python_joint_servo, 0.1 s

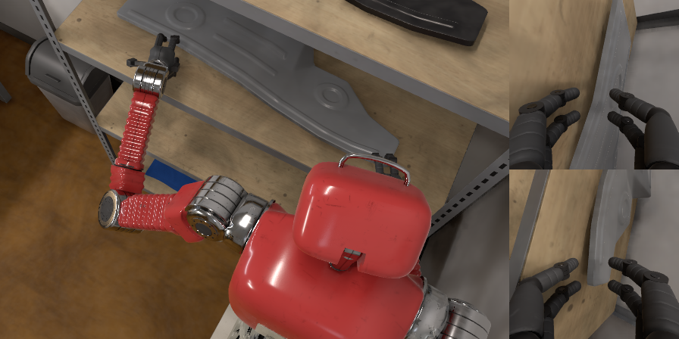R joints 1 12 -39 138 -6 -77 17, 411 -17 1221, 75 36 -56, 50 25 83, 40, tips 18 -29 147, 18 27 147, -18 27 147, -18 -27 147. L joints -15 40 35 106 -142 55 7, 457 657 1220, 77 30 -56, 52 20 83, 40, tips 18 28 147, 18 -28 147, -18 -28 147, -18 28 147. Torso joints 746. Camera -256 64 2461, 37 15 -92, 47 -88 5
right.servo_j([0.018, 0.206, -0.680, 2.407, -0.100, -1.348, 0.296])
right.gripper.move(0.040)
right.move_thumb(0.018, -0.029, 0.147)
right.move_index(0.018, 0.027, 0.147)
right.move_middle(-0.018, 0.027, 0.147)
right.move_ring(-0.018, -0.027, 0.147)
left.servo_j([-0.261, 0.701, 0.617, 1.858, -2.474, 0.961, 0.121])
left.gripper.move(0.040)
left.move_thumb(0.018, 0.028, 0.147)
left.move_index(0.018, -0.028, 0.147)
left.move_middle(-0.018, -0.028, 0.147)
left.move_ring(-0.018, 0.028, 0.147)
torso.move(0.746)

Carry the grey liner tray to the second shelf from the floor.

right.servo_j([0.017, 0.213, -0.672, 2.349, -0.093, -1.286, 0.300])
right.gripper.move(0.041)
right.move_thumb(0.018, -0.028, 0.147)
right.move_index(0.018, 0.028, 0.147)
right.move_middle(-0.018, 0.028, 0.147)
right.move_ring(-0.018, -0.028, 0.147)
left.servo_j([-0.191, 0.700, 0.544, 1.786, -2.504, 0.924, 0.122])
left.move_ring(-0.018, 0.029, 0.147)
